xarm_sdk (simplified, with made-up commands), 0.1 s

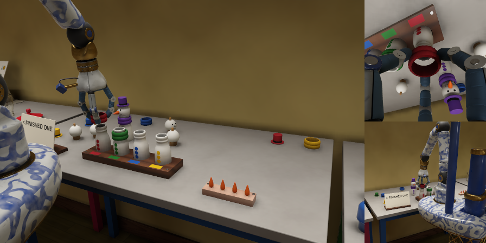R 361 -124 136, 10 -3 -99, 96 25 9, 43, tips 0 -31 146, 25 14 146, -25 14 146. Base. Camera -470 -479 392, 94 10 -31, 9 -99 -4
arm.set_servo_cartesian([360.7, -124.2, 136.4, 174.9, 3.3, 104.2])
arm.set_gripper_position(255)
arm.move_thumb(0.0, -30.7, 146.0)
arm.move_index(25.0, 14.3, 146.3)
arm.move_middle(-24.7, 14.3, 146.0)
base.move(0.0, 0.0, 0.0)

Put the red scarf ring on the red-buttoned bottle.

arm.set_servo_cartesian([361.8, -124.3, 134.3, 174.5, 3.9, 104.1])
arm.set_gripper_position(168)
arm.move_thumb(0.0, -15.0, 140.6)
arm.move_index(4.4, 3.1, 136.7)
arm.move_middle(-4.8, 3.1, 136.7)
